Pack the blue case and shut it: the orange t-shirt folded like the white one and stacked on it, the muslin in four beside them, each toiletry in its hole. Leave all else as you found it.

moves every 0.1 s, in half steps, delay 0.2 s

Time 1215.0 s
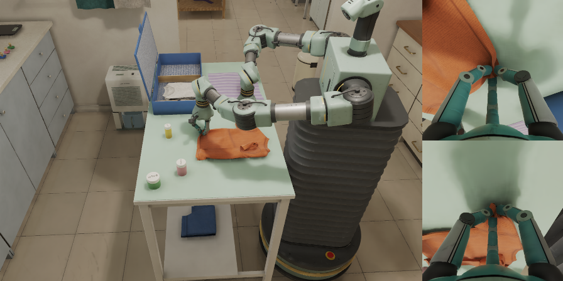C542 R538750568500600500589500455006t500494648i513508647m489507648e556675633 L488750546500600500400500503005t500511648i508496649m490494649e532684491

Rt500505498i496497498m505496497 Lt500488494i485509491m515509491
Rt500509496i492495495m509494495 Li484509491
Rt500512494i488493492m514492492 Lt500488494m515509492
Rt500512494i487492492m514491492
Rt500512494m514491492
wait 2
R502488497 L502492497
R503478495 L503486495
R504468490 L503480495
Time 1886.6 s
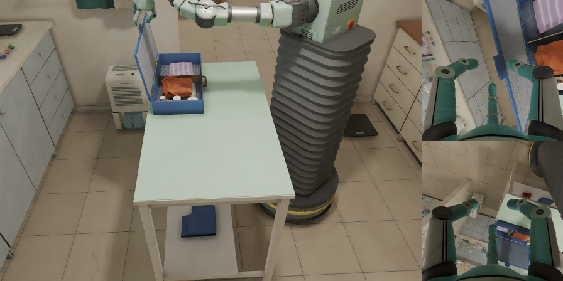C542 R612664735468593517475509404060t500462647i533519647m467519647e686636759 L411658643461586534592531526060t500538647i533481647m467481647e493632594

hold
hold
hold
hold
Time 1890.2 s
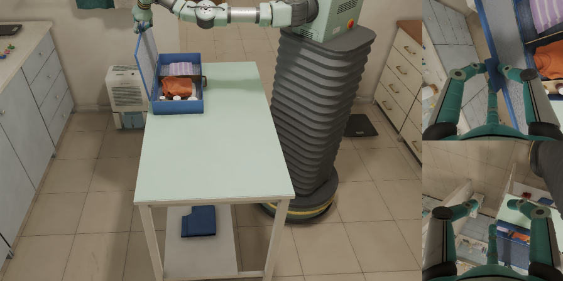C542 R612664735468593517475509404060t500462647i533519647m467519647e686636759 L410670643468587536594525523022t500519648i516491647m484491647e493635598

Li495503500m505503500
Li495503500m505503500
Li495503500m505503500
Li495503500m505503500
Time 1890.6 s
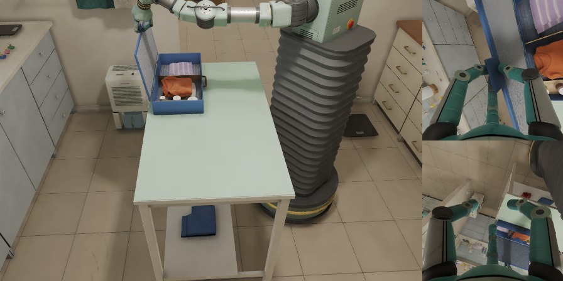C542 R612664735468593517475509404060t500462647i533519647m467519647e686636759 L410670643468587536594525523013t500520647i510494647m490494647e493635598

Lt500496498i496502497m504502497
Lt500493498i493504495m507504495
Lt500495498i495502496m506503495
Lt500494499i494503497m506503497
Lt500495498
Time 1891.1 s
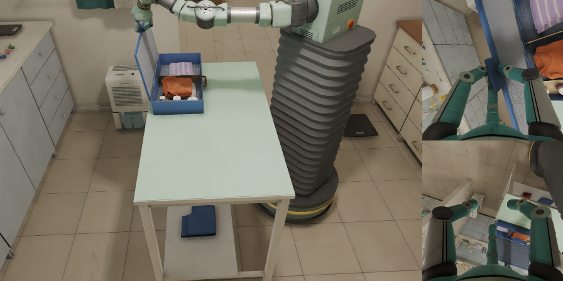C542 R612664735468593517475509404060t500462647i533519647m467519647e686636759 L410670643468587536594525523006t500519646i506497646m494497646e493635598

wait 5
L512494500501500503500i495502497m505503497
L519494500500500504500t500496499i496502498m505502498
L528492501500500507500t500497499m504502498
L532492501500502507500
L535492501500502507500
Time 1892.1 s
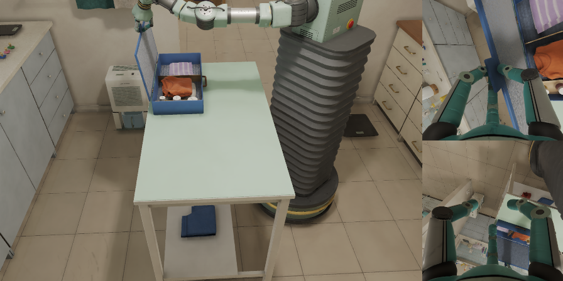C542 R612664735468593517475509404060t500462647i533519647m467519647e686636759 L410670643467587536594526523006t500519646i506497646m493496647e493636596

L538492503499502509500
L541492502501502510500
L546494502501504510500
L548494502501504510500
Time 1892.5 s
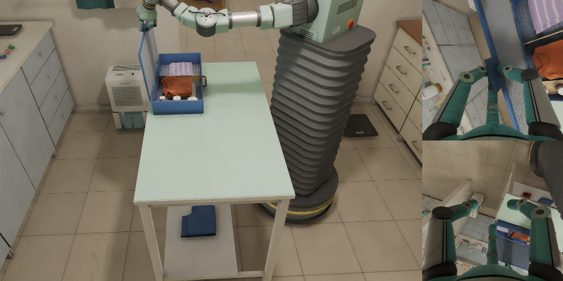C542 R612664735468593517475509404060t500462647i533519647m467519647e686636759 L415669644464586536593530523006t500519647i506497647m493496647e494640587

L548496502500504512500
L551496501499504513500t500496499
L553498502500504514500
L557500503500506514500
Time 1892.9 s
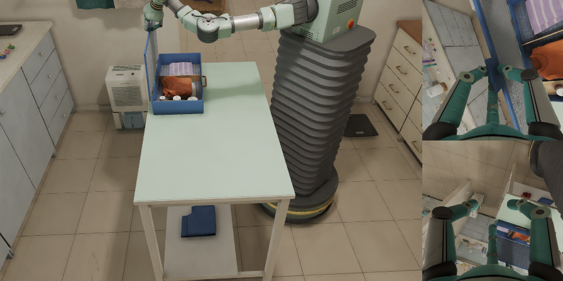C542 R612664735468593517475509404060t500462647i533519647m467519647e686636759 L421669644459583537591536521006t500519647i506497647m493496647e496642578

L560502502500506514500
L562504503500506514500m505503497
L562506503498504515500
L562508503498504515500
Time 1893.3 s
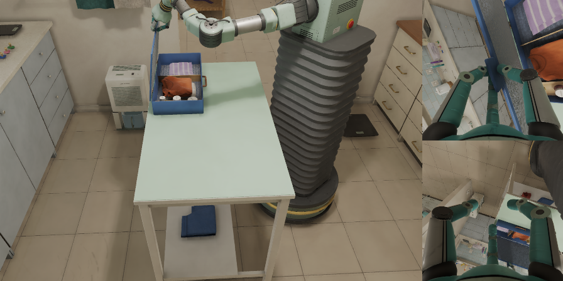C542 R612664735468593517475509404060t500462647i533519647m467519647e686636759 L430669645453580538588543519006t500518647i506497647m493496647e499643568

L560510502498504515500
L546506502500504512500
L528502501
hold
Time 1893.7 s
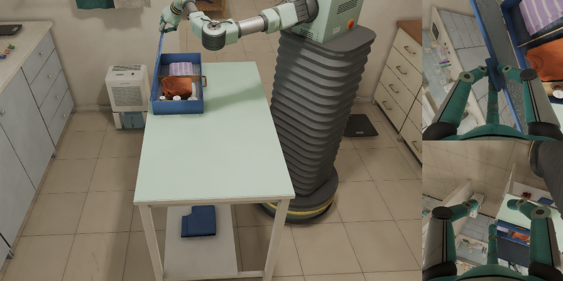C542 R612664735468593517475509404060t500462647i533519647m467519647e686636759 L439671645447576538585551516006t500518647i506497647m493497647e502642561

hold
hold
hold
hold
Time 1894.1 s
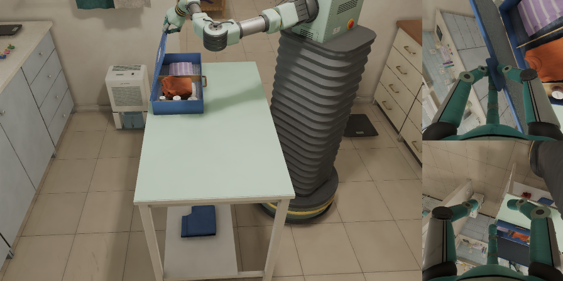C542 R612664735468593517475509404060t500462647i533519647m467519647e686636759 L442672645446574539583553515005t500518647i506497646m493497647e503642559

hold
L501496498
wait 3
L512498500501500503500
L521502501500502504500
L531506500499502506500
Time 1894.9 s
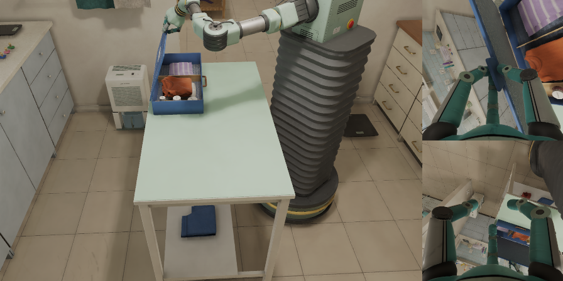C542 R612664735468593517475509404060t500462647i533519647m467519647e686636759 L441672645446574539583553515005t500518647i506497647m493497646e503642559

L535508501499502509500
L539510501498502511500
L544512501500504512500
L548516502499504513500m505502498
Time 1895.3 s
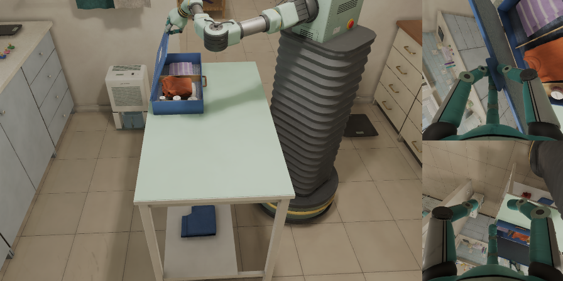C542 R612664735468593517475509404060t500462647i533519647m467519647e686636759 L445673645444573539582556514005t500518647i506497647m493497646e504641557

L551520501499504513500
L554524503498506515500
L556526502497506517500
L556530502497506517500
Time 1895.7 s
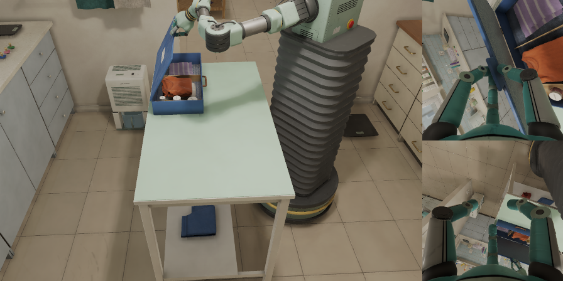C542 R612664735468593517475509404060t500462647i533519647m467519647e686636759 L452676646439569540578562512005t500518647i506497646m493497647e505641554

L557534503497504517500
L557538503496504518500
L557540503496504518500
L557544503496506518500
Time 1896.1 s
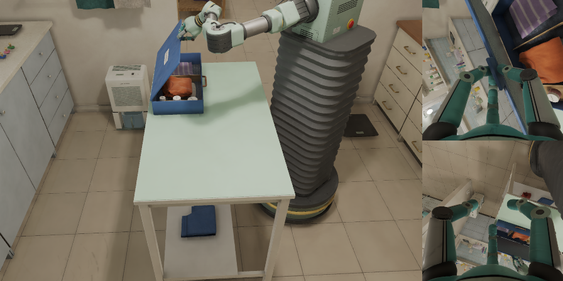C542 R612664735468593517475509404060t500462647i533519647m467519647e686636759 L460681646434564541572569509005t500518647i506498646m493497647e506641552

L556546502496506518500
L553548502496504518500
L551550501495504520500
L548552502495504520500
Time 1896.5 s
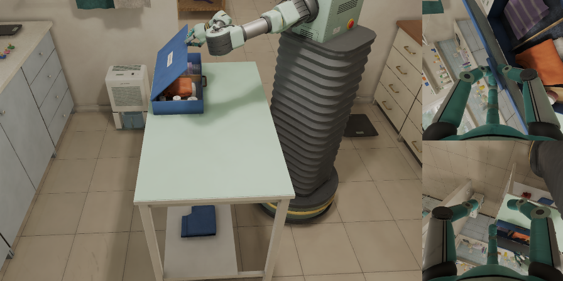C542 R612664735468593517475509404060t500462647i533519647m467519647e686636759 L468688647429558541565576505005t500518647i506498646m494497647e507645553

L546552502496504518500
L541550502496504518500
L539550501496504518500
L535550501497504517500
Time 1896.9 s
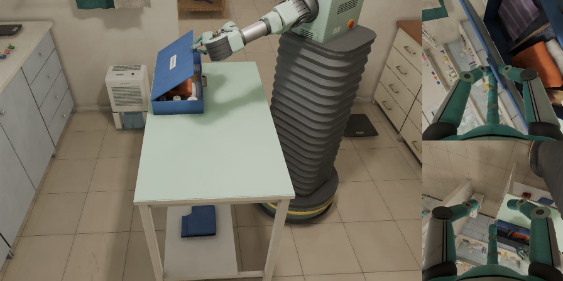C542 R612664735468593517475509404060t500462647i533519647m467519647e686636759 L476697647424551541556583501005t500518647i506498646m494497647e507653555

L531548500495502516500e506550520
L526546500496502514500e506544520
L523542500496502514500
L519540500497502512500
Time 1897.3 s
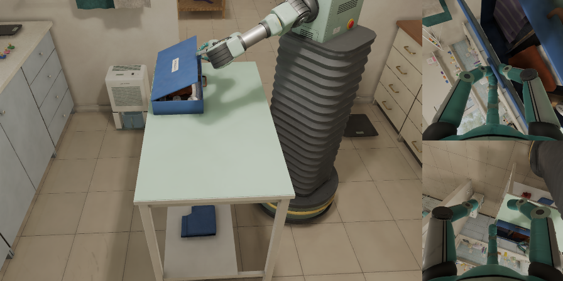C542 R612664735468593517475509404060t500462647i533519647m467519647e686636759 L481706648421544542548588498005t500518647i506498646m494497647e508662558

L516536501495502511500
L514530500496500510500
L512524500497500508500
L508516498
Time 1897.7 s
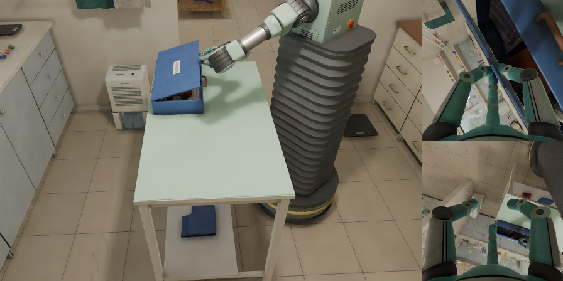C542 R612664735468593517475509404060t500462647i533519647m467519647e686636759 L484713648418539542541591496005t500518647i506498646m494497647e509668560

hold
hold
hold
L503496499
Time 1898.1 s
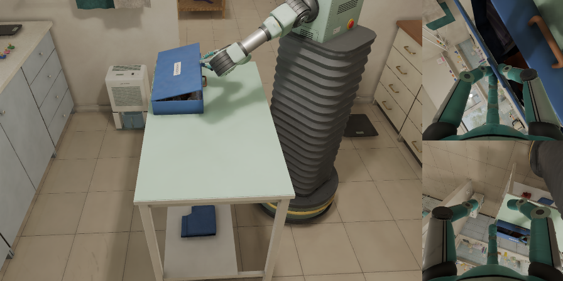C542 R612664735468593517475509404060t500462647i533519647m467519647e686636759 L485716648417537541538592495005t500518647i506498646m494497647e511672561

hold
L504500500499500502500
L506508499498502503500
L508520498497502508500
L510528499496502510500
L510534499496500510500
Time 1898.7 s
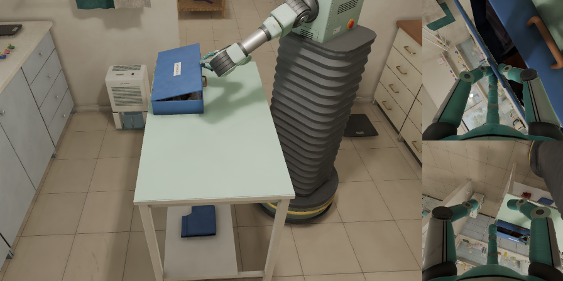C542 R612664735468593517475509404060t500462647i533519647m467519647e686636759 L485717648416536541537593494005t500518647i506498646m494497647e511672562

L510534499496500510500
L508534498496500510500
L508532498496502510500
L507530500496502510500e507522516
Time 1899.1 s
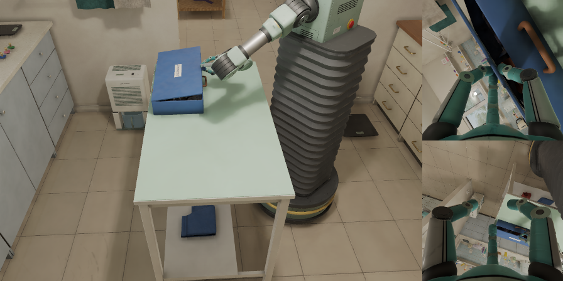C542 R612664735468593517475509404060t500462647i533519647m467519647e686636759 L486723648415533541532594492005t500518647i506498646m494497647e513677563

L506528499497502508500
L506524499497500508500
L504520498499500506500
L503518499499500506500
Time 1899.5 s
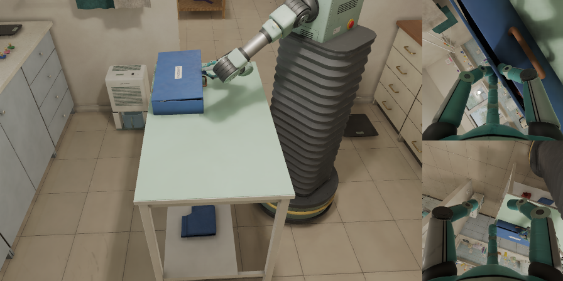C542 R612664735468593517475509404060t500462647i533519647m467519647e686636759 L487728648414529541527596490005t500518647i506498646m494497647e514681565

L503514499
L503510499498500503500
hold
Lt500496498m505503497
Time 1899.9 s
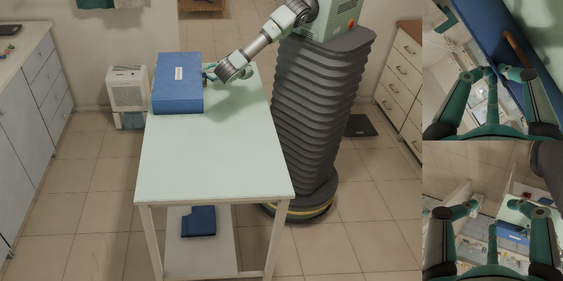C542 R613664735468593517475509404060t500462647i533519647m467519647e686636759 L487731648413526541524597490005t500518647i506497647m494497647e515683566

Li495503497
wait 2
Lt500498499i497503498m504503498
Lt500502500i504499500m496499499
Lt500506500i512494500m489494500
L501502498500500500500t500507500i514493500m486493500
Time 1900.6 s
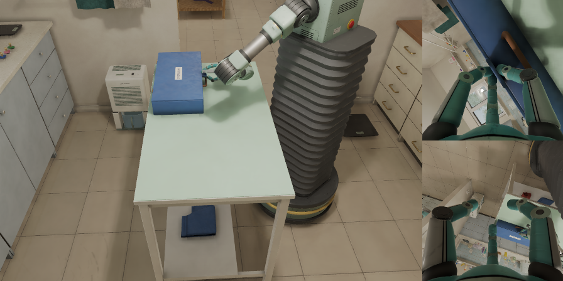C542 R613664735468593517475509404060t500462647i533519647m467519647e686636759 L487732648412526541523597489005t500517646i506496647m493496647e516684566

Li514493500m487493500
Li507496500m493497500
Li503499500m498499500
hold
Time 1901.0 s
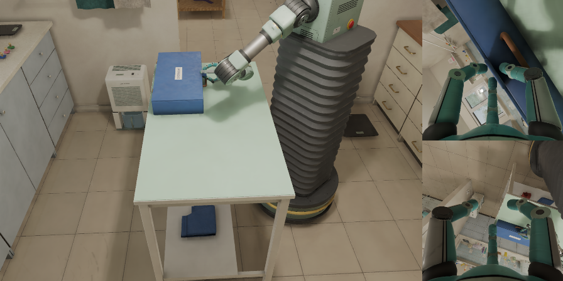C542 R612664735468593517475509404060t500462647i533519647m467519647e686636759 L487732648412526541523597489028t500523646i518489646m481489646e516684566

hold
hold
Li499500500
hold
L499498497
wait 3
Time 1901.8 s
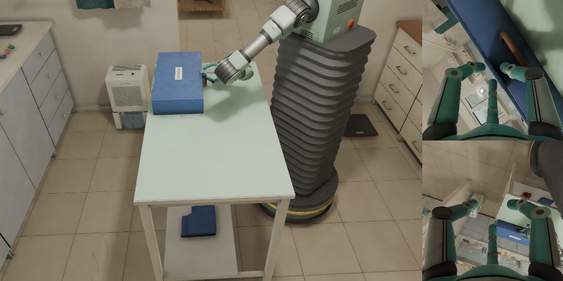C542 R613664735468593517475509404060t500462647i533519647m467519647e686636759 L487732648412526541523597489032t500524646i521488646m479488646e516684566

L511498497
L523496498
L535496496
L541496495
L541496495
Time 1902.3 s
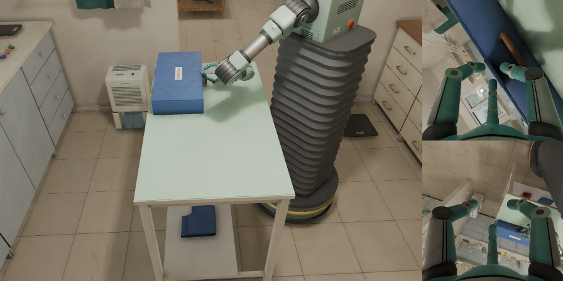C542 R612664735468593517475509404060t500462647i533519647m467519647e686636759 L489732648412526541523597489032t500524646i521488646m479488646e516685566

L536496494
L524496496
hold
hold
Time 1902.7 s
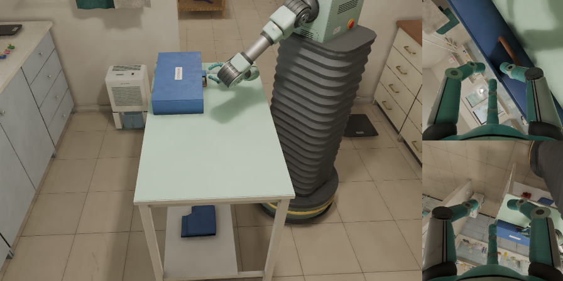C542 R613664735468593517475509404060t500462647i533519647m467519647e686636759 L495732647412526541523597489032t500524646i521488646m479488646e519687565

hold
L511494502500502500500t500505500i504498500m496497500
L518490504t500513500i512493500m489493500e496500507
L531486507499506497500t500520500i518489500m482489500
L537482509499508497500t500524500i522487500m478487500
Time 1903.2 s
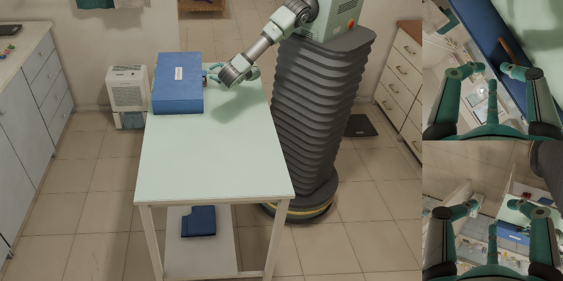C542 R612664735468593517475509404060t500462647i533519647m467519647e686636759 L496732647412526541523597489034t500525646i521488646m479488646e519688565

L545478511499510497500t500521500i520489500m480489500
L549476512499510497500
L554474515499510497500
L554474515498510499500
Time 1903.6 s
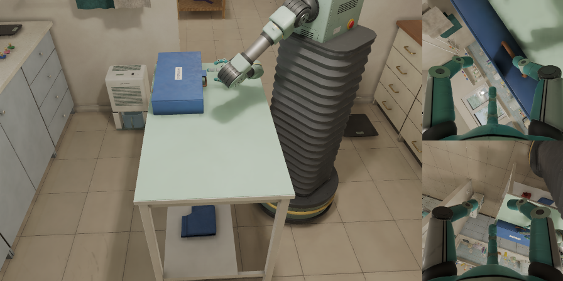C542 R613664735468593517475509404060t500462647i533519647m467519647e686636759 L501730649414527544524596487086t500552647i544475647m456474647e519688566

L556474516498512499500
L554474515499512497500e504512512
L551476513499510497500e503512514
L545476511499510497500
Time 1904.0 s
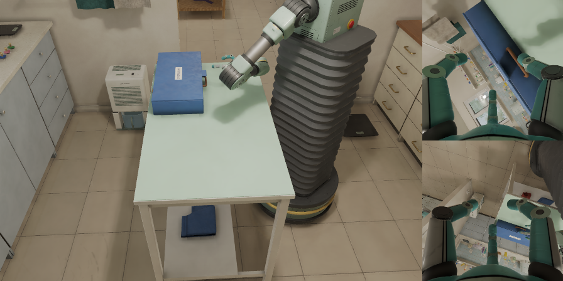C542 R613664735468593517475509404060t500462647i533519647m467519647e686636759 L510726651418529549525596485099t500557647i550471647m450471647e521691566

L539480510498508499500
L530484509498506499500
L520490505
L511494502500502500500
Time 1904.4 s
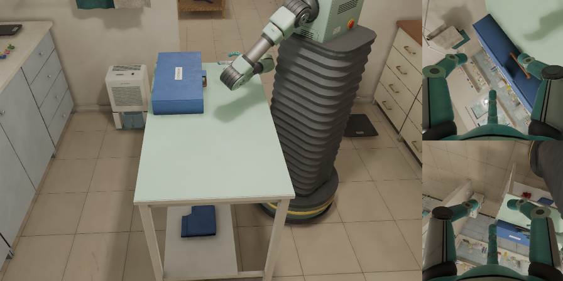C542 R613664735468593517475509404060t500462647i533519647m467519647e686636759 L518722654421530553525595483099t500557647i550471647m450471647e522692568

hold
hold
hold
hold
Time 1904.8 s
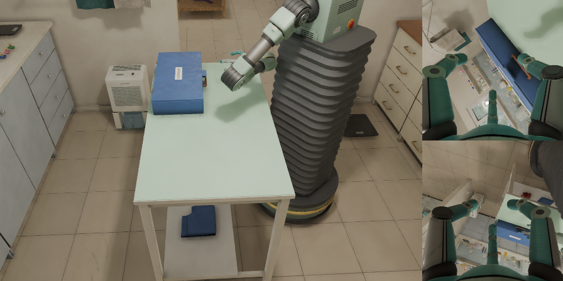C542 R613664735468593517475509404060t500462647i533519647m467519647e686636759 L520722655422531554525595482099t500557647i550471647m450471647e523694569

hold
hold
hold
hold
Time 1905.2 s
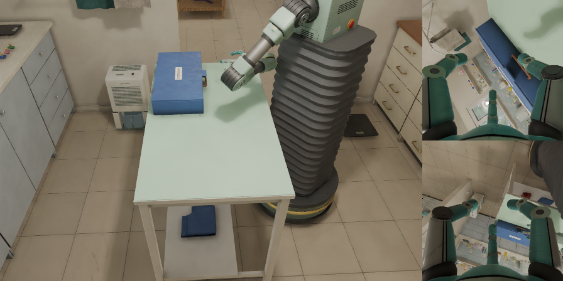C542 R613664735468593517475509404060t500462647i533519647m467519647e686636759 L520722655422531554525595482099t500557647i550471647m450471647e523694569

hold
hold
hold
hold
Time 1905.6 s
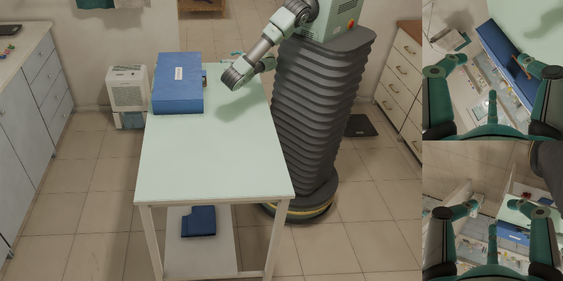C542 R613664735468593517475509404060t500462647i533519647m467519647e686636759 L520722655422531554525595482099t500557647i550471647m450471647e523694569

done
